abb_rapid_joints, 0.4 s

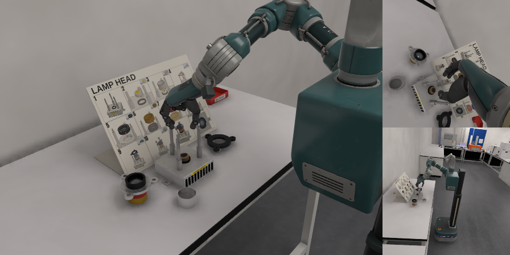R joints 115 20 -101 121 68 -72 72, 446 92 200, 13 -14 -98, 84 54 3, 42, tips 15 18 124, 24 74 125, 6 77 125, -10 40 66, -21 39 59. Torso joints 641. Base. Camera -158 661 643, 62 -62 -48, -72 -69 -4
MoveAbsJ [115.3,19.8,-100.6,121.1,68.3,-72.0,71.9], vmax, fine, tool0;
g_MoveTo 42.1;
Set_thumb [15.0,18.1,124.2];
Set_index [23.5,73.7,125.0];
Set_middle [6.4,76.7,124.7];
Set_ring [-9.7,40.5,65.9];
Set_little [-21.1,39.3,59.4];
Set_torso [641.3];
Set_base [0.0,0.0,0.0];

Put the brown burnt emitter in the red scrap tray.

MoveAbsJ [112.7,24.7,-103.0,118.6,66.0,-69.6,66.3], vmax, fine, tool0;
g_MoveTo 38.9;
Set_thumb [15.0,19.5,124.4];
Set_index [23.3,73.9,125.3];
Set_middle [6.4,73.5,125.0];
Set_ring [-9.4,40.4,66.1];
Set_little [-21.1,38.3,59.5];
Set_base [0.2,0.0,0.0];
